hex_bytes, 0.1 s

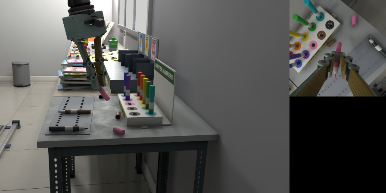R -159 246 1048, 23 97 1, -70 17 -70, 16. Base. Camera 388, 1 27 96, 100 -4 0

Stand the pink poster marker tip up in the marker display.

82378A8168197668B3FFC800800800
